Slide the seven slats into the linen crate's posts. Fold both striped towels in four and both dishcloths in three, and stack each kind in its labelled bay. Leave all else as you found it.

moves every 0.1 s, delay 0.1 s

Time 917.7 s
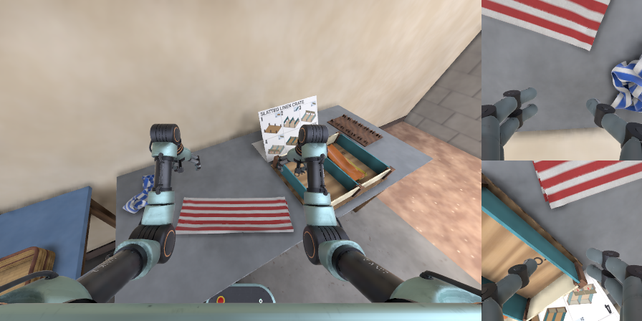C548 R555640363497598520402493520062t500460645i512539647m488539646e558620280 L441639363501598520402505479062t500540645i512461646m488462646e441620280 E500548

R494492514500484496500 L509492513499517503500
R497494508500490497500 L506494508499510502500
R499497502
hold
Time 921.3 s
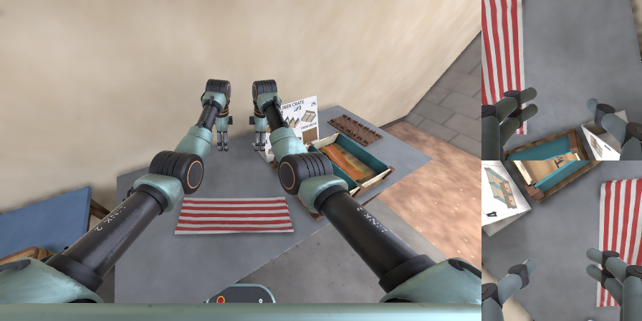C548 R520621384500600500499500400062t500460645i512539647m488539646e538578308 L482621384500600500499500600062t500540645i512461646m488462646e463577308 E500548

R500500498
hold
L499500499
B500497503
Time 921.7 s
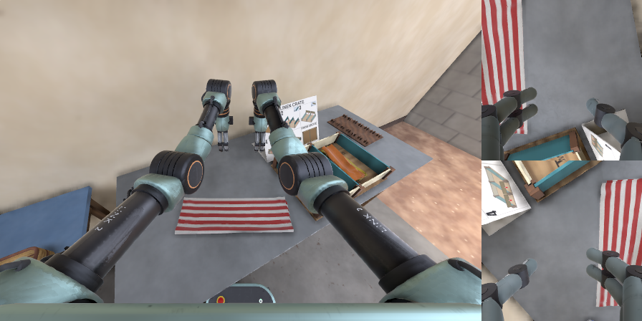C548 R520622384500600500499500400062t500460645i512539647m488539646e538578308 L482621384500600500499500600062t500540645i512461646m488462646e463576308 E500548

B499492508
B498486515
B497481521
B496476526
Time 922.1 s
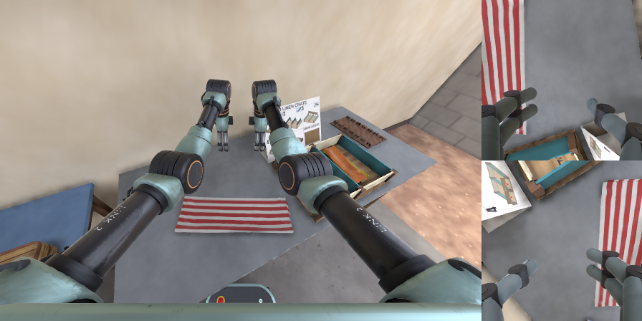C548 R520622384500600500499500400062t500460645i512539647m488539646e538578307 L482622384501600500499500600062t500540645i512461646m488462646e463576308 E500548

B495470532
B495464538
B494459543
B494455548
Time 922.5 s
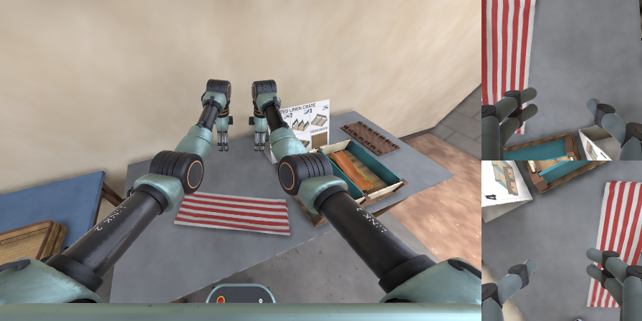C548 R520622384500600500499500400062t500460645i512539647m488539646e538578307 L482621384501600500499500600062t500540645i512461646m488462646e463576309 E500548

B494451553
B493445559
B493441563
B493438566
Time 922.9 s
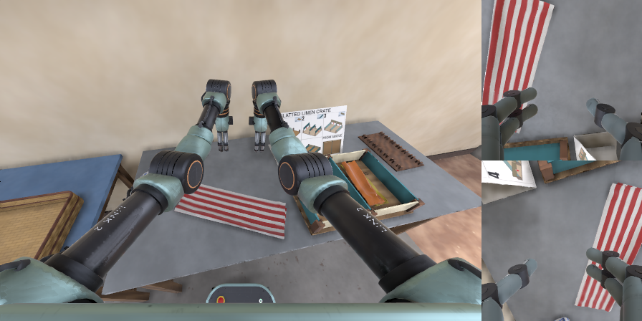C548 R520622384500600500499500400062t500460645i512539647m488539646e538578307 L482622384501600500499500600062t500540645i512461646m488462646e463576309 E500548

B493435569
B492434571
B492430575
B492429577
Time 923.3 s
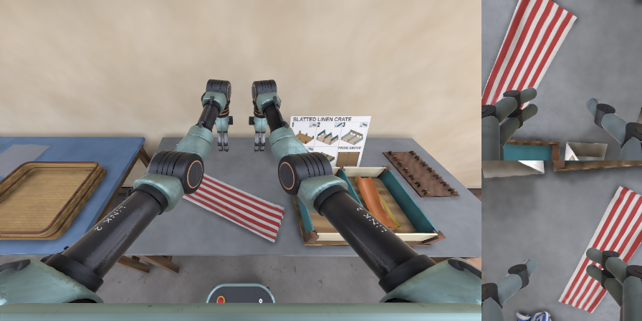C548 R520622384500600500499500400062t500460645i512539647m488539646e537578307 L482621384500600500499500600062t500540645i512461646m488462646e462576310 E500548

B493425580
R503499499500500500500 B493426579
R501500500 B492425580
B492425581
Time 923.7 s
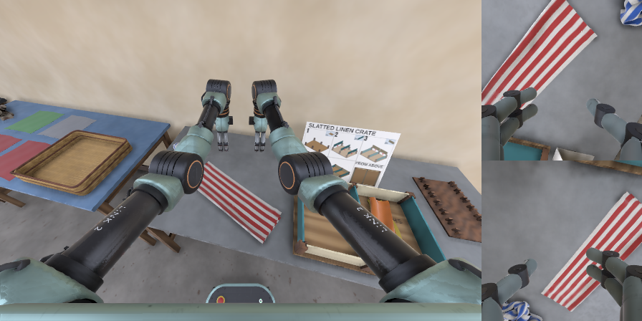C548 R520621384500600500499500400062t500460645i512539647m488539646e537577308 L482621384500600500499500600062t500540645i512461646m488462646e462576310 E500548

B492426580
B492425580
B492425580
B493426579
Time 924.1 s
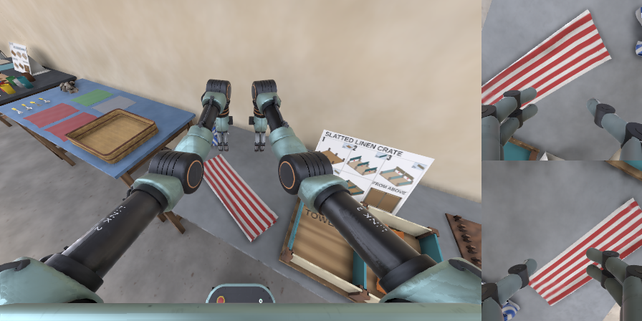C548 R520622384500600500499500400062t500460645i512539647m488539646e537577308 L482621384501600500499500600062t500540645i512461646m488462646e462576310 E500548

B493429576
B492432573
B492434571
B493438566
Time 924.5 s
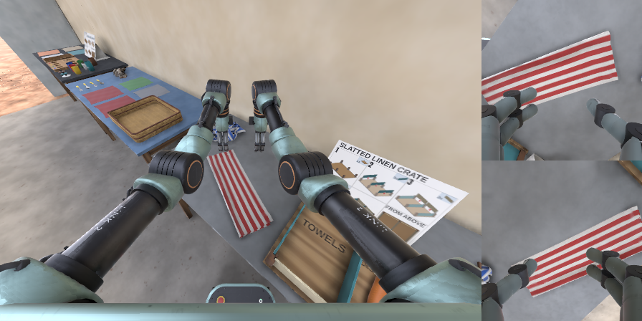C548 R520622384500600500499500400062t500460645i512539647m488539646e537577307 L482622384500600500499500600062t500540645i512461646m488462646e462576309 E500548

B493441563
B493445560
B494448557
B494452552
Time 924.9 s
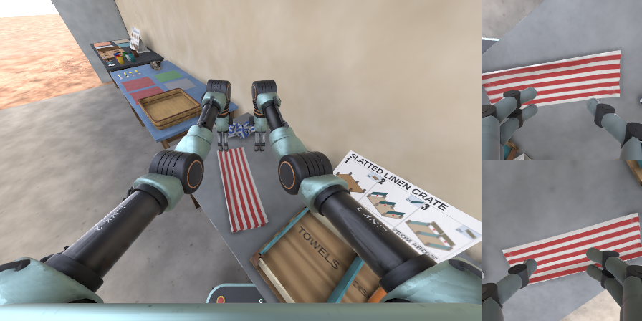C548 R520622384500600500499500400062t500460645i512539647m488539646e537577307 L482621384500600500499500600062t500540645i512461646m488462646e462576309 E500548

B494457546
B495463539
B495467535
B496474529
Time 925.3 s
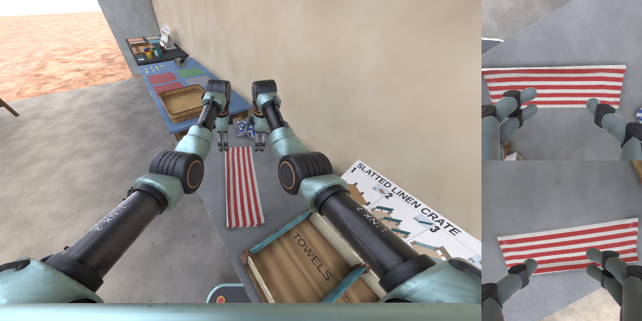C548 R520622384500600500499500400062t500460645i512539647m488539646e537577308 L482621384500600500499500600062t500540645i512461646m488462646e462576309 E500548

B497479523
B498484517
B498489511
B499495505
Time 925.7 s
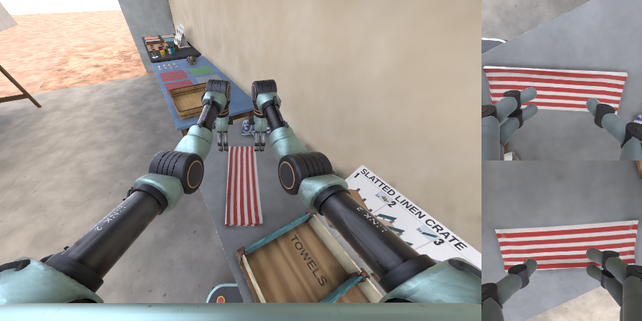C548 R520622384500600500499500400062t500460645i512539647m488539646e538577308 L482621384500600500499500600062t500540645i512461646m488462646e463576308 E500548

hold
hold
hold
hold
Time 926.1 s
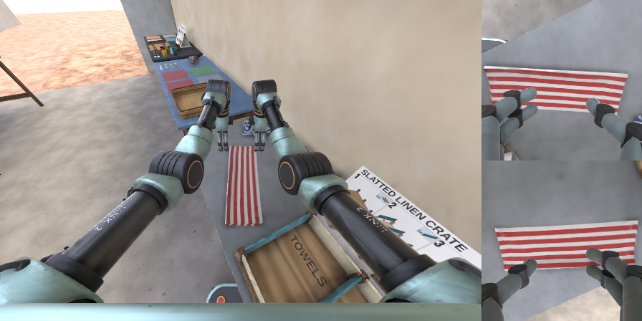C548 R520622384500600500499500400062t500460645i512539647m488539646e538577308 L482621384500600500499500600062t500540645i512461646m488462646e464576308 E500548

hold
hold
hold
R500502499 L500502499
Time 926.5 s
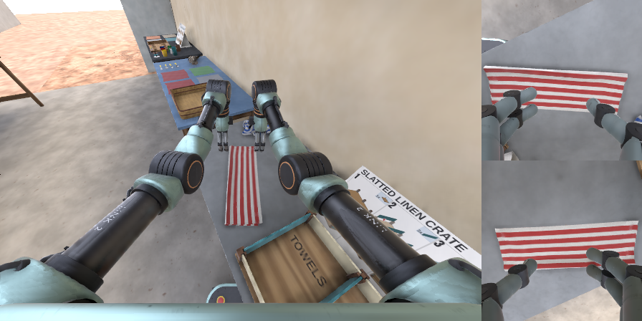C548 R520622384500600500499500400062t500460645i512539647m488539646e538577308 L482621384500600500499500600062t500540645i512461646m488462646e463576308 E500548

R500507499e500506501 L500507499e500506501
R500514498e500514501 L500514498e500514501
R500520498e500520500 L500520498e500520500
R500523499e500520500 L500524499e500520500
